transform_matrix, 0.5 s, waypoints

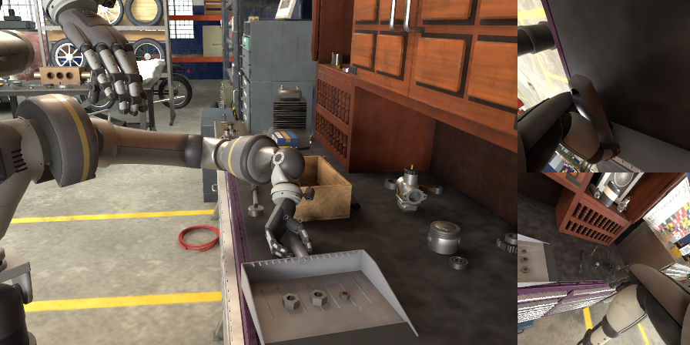R 425 78 373, 0 0 -100, 100 0 0, 81, tips 13 -10 103, 18 89 104, 3 90 105, -11 90 102, -24 88 86. L 504 403 36, 86 -30 -41, 51 57 64, 21, tips 13 -18 105, 18 -47 106, 4 -55 105, -10 -49 102, -23 -51 92. Camera 927 -253 467, -59 74 -32, 78 63 0
right matrix: 0.002 1.000 0.000 0.425 1.000 -0.002 0.001 0.078 0.001 0.000 -1.000 0.373; gripper: 0.081; thumb: 0.013 -0.010 0.103; index: 0.018 0.089 0.104; middle: 0.003 0.090 0.105; ring: -0.011 0.090 0.102; little: -0.024 0.088 0.086
left matrix: -0.042 0.511 0.859 0.504 0.764 0.570 -0.302 0.403 -0.644 0.643 -0.414 0.036; gripper: 0.021; thumb: 0.013 -0.018 0.105; index: 0.018 -0.047 0.106; middle: 0.004 -0.055 0.105; ring: -0.010 -0.049 0.102; little: -0.023 -0.051 0.092

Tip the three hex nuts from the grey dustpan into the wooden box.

right matrix: 0.002 1.000 0.000 0.425 1.000 -0.002 0.001 0.077 0.001 0.000 -1.000 0.373
left matrix: -0.042 0.511 0.859 0.504 0.764 0.571 -0.302 0.403 -0.644 0.643 -0.414 0.037; gripper: 0.000; thumb: 0.013 -0.032 0.102; index: 0.017 -0.039 0.103; middle: 0.004 -0.051 0.104; ring: -0.010 -0.045 0.102; little: -0.023 -0.046 0.092
